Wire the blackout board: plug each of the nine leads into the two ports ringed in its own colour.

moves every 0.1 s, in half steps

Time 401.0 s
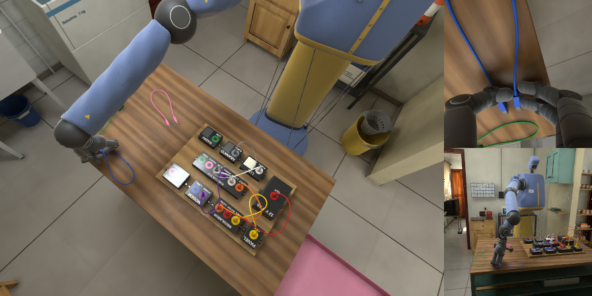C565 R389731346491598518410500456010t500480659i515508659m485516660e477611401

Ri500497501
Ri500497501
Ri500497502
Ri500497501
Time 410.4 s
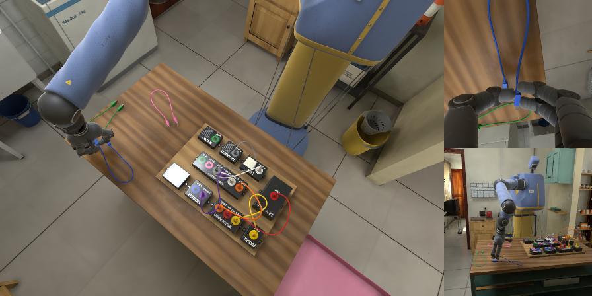C565 R390714349490599512419499441004t500484658i515507659m485514660e463593420

R514382513486460497500t500516490i500487493m500487493e459416590
R514382511486452499500t500519488i500485492m500485492e464420595
R512382513485444505500e467428610
R508374512482438511500i500485491m500485492
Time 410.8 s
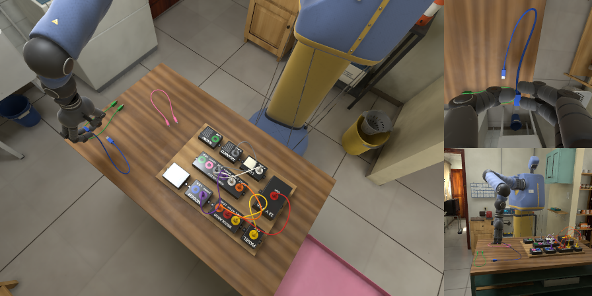C565 R392689351485599496447489416003t500485659i515507660m485514660e453573445

R509372514484432519500m500484492e473460631
R508366510486432530500e480474627
R505358503490430539500e489474614
R504350499494430548500e496470601
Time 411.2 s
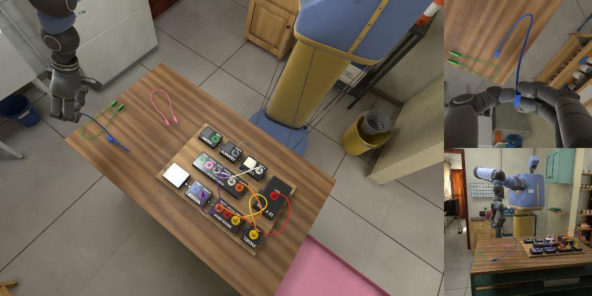C565 R392660352469592476500474403003t500484659i515507660m485513660e449564474

R505352495503432556500e502468582
R506366493510438559500e502486562
R506386491518442563500e499502543
R506410493526448564500
